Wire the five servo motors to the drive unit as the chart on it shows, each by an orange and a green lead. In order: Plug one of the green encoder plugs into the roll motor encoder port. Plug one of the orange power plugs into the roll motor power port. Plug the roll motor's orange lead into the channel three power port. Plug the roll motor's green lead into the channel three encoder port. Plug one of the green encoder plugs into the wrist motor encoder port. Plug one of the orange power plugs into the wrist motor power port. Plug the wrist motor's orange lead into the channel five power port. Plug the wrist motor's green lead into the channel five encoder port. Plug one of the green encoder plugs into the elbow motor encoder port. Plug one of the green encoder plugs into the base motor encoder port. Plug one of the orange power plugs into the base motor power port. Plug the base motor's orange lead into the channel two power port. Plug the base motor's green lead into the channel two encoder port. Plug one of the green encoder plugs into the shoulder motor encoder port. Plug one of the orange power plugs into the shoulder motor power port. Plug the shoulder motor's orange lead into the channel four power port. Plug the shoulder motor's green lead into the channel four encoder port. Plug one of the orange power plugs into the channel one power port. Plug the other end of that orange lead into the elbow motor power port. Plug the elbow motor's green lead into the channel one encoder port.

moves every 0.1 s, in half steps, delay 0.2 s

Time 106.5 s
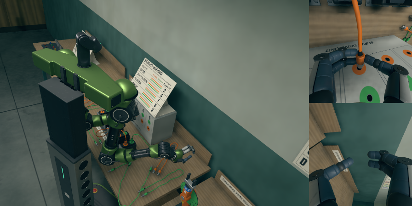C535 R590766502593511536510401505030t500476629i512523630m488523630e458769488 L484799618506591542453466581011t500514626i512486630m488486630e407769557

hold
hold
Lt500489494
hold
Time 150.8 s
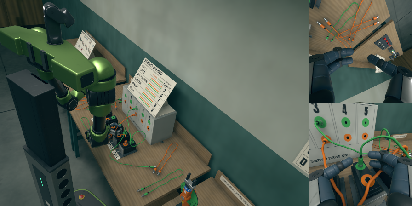C535 R468795578597506522523490403033t500475630i512523630m488527631e445736487 L396744664486585551407471523030t500524629i512477631m488477631e379733561

R503398492518510505500
R519412489533522512500
R535430487549532520500
R543444485560536524500
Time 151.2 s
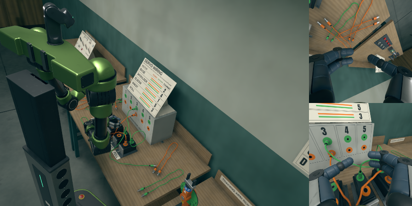C535 R467777577597508522522493403031t500476630i512523630m488524631e450738476 L396744664486585551407471523030t500524629i512477631m488477631e379733562

R547456483566538525500
R549462484569540523500
R553466482569540523500
R558470480569542521500
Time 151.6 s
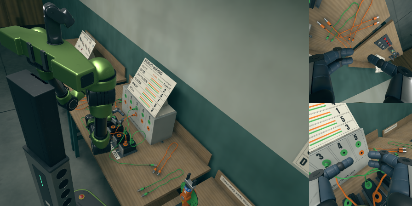C535 R474766575598517506501527404030t500476630i512523630m488523631e450737477 L396744664486585551407471523030t500524629i512477631m488477631e379733562

R562472476569544521500
R566478473567546523500
R571482467563548523500
R573488461560550524500
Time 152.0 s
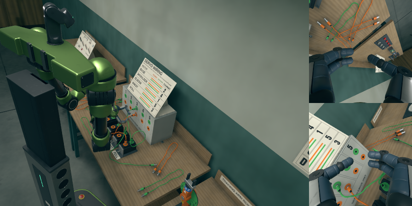C535 R484761572594532491473561425030t500476630i512523630m488523631e449737482 L396744664486585551407471523030t500524629i512477631m488477631e379733562

R576496453558552524500
R576504447558554526500
R574510445556554524500
R574514443556554524500
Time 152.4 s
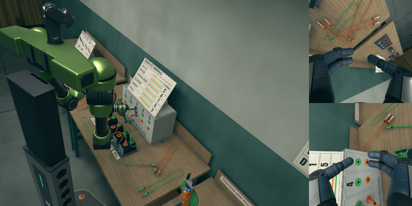C535 R496760565584551480446576464030t500476630i512523630m488523631e451737484 L396744664486585551407471523030t500524629i512477631m488477631e379733562

R570518441559554522500
R569520439559554518500
R567524439559554514500
R565526439559554512500
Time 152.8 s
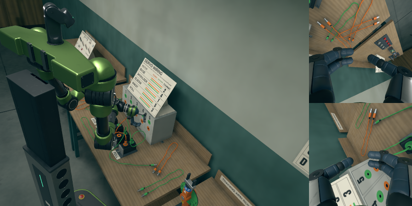C535 R509763556567570477430570510030t500476630i512523630m488523631e454737484 L396744664486585551407471523030t500524629i512477631m488477631e379733561

R561530438560556508500
R559532438560556506500
R555536440560558504500
R552540442558560504500
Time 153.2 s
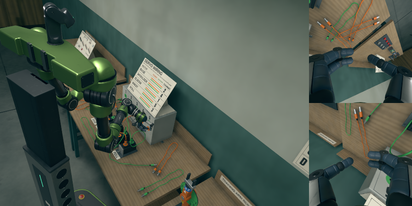C535 R520768546554583485435552556030t500476630i512523630m488523631e456737481 L396744664486585551407471523030t500524629i512477631m488477631e379733561

R548546441556562504500
R544550443552562502500
R540554445550564502500
R538556445548566501500
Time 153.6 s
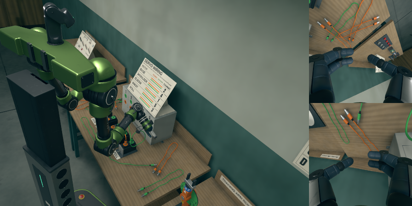C535 R529775536548588497460524589030t500476630i512523630m488523631e456738476 L396744664486585551407471523030t500524629i512477631m488477631e379733561

R536558446546568503500
R536558446544570503500
R536556448542572503500
R538556451540572503500
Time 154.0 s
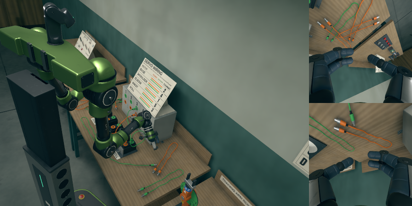C535 R536785527548588505498496600030t500476630i512523630m488523631e456738474 L396744664486585551407471523030t500524629i512477631m488477631e379733561

R539554455538574505500
R541552457536574507500
R541548459534576506500
R539546461531576508500
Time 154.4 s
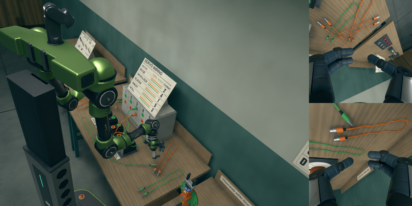C535 R543795519548588506540473587030t500476630i512523630m488523631e458738474 L396744664486585551407471523030t500524629i512477631m488477631e379733562

R535542464529576510500
R530536468527576514500
R520532473523578516500
R512528477519578519500
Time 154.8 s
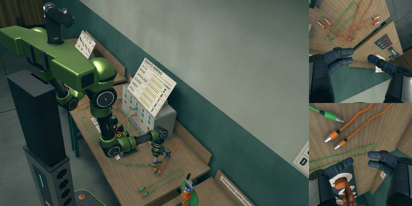C535 R550804513545589501575461554030t500476630i512523630m488523631e465737477 L396744664486585551407471523030t500524629i512477631m488477631e379733562

R499524482514578525500
R489518485510576529500
R479514490506574534500
R470512496503570538500
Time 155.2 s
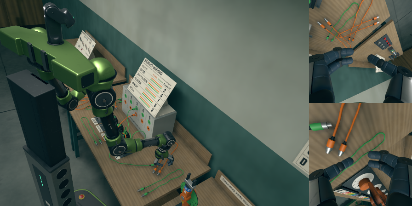C535 R553809508534594493594467509030t500476630i512523630m488523631e473735479 L396744664486585551407471523030t500524629i512477631m488477631e379733561

R468520500501562538500
R468532502500552534500
R478550502498534522500
R488558501
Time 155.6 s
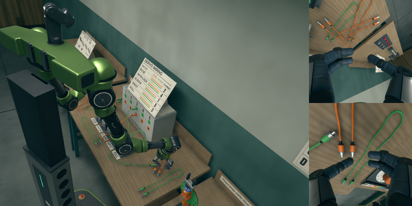C535 R548813507508599486594487468030t500476630i512523630m488523631e481733480 L396744664486585551407471523030t500524629i512477631m488477631e379733561

R494544500
R496522498
hold
hold
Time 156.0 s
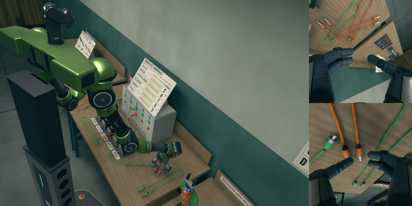C535 R545822508496599485589496454030t500476630i512523630m488523631e488730482 L396744664486585551407471523030t500524629i512477631m488477631e379733561

hold
hold
R504510498500498500500
R508522499t500503499i500499500m500498499
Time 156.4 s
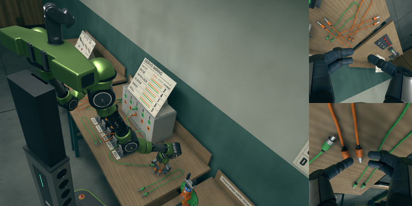C535 R545822507497599485589496454030t500476630i512523630m488523631e488730482 L396744664486585551407471522030t500524629i512477631m488477631e379733561

R508530499500498500500t500501500i500500501m500499500
R504530498500498500500t500503499i500498500m500497499
R504524494t500499500i500499500m500499500
R511518493
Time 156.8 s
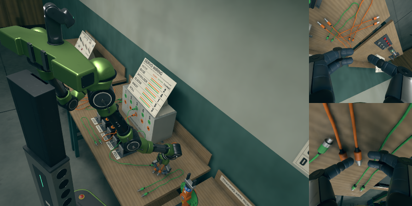C535 R546826507497599485589496455028t500478629i512523630m488522630e492728483 L396744664486585551407471522030t500524629i512477631m488477631e379733561

R513512491
R515508491m500501500
R511506493
Rt500500501
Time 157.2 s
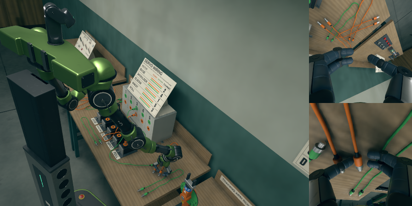C535 R548830507497599485589496455028t500477629i512522630m488521630e498725484 L396744664486585551407471522030t500524629i512477631m488477631e379733561

R500504496
Rt500501501i500499500m500498500
Rt500504499i500496499m500496499
Rt500507497i500494498m500494498
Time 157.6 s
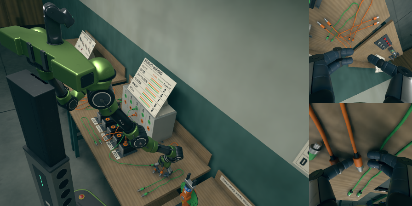C535 R549830506496599485589497456028t500476628i512522630m488522630e501723485 L396744664486585551407471522030t500524629i512477631m488477631e379733561

Rt500500501i500501500m500501500
Rt500497503i500503501m500503501
Rt500495504i500505502
Rt500495504i500504502
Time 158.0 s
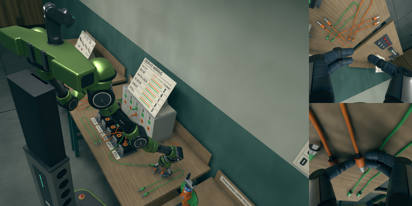C535 R550830506497599485589496455020t500481626i512518629m488518629e501723485 L396744664486585551407471523030t500524629i512477631m488477631e379733561

Rt500500503i500498501m500496500
Rt500503502i500496501
Rm500495500
Rt500504501i500495500m500495500
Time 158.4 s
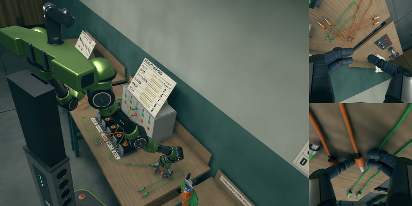C535 R550830506497599485589496455024t500480628i512522630m488521630e501723485 L396744664486585551407471522030t500524629i512477631m488477631e379733561

Rt500504501i500495500m500498500
Rt500499501i500495500m500501500
Ri500495500
Rt500503498i500498498m500496498
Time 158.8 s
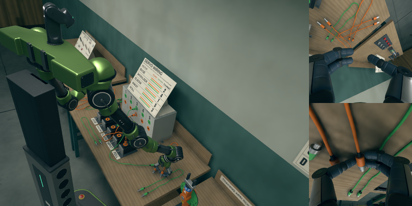C535 R549830506497599485589497455016t500484629i512516631m488517631e500724485 L396744664486585551407471522030t500524629i512477631m488477631e379733561

Rt500512493i500492495m500489495
Rt500520487i500488492m500484492
Rt500519487i500486492m500484492
hold
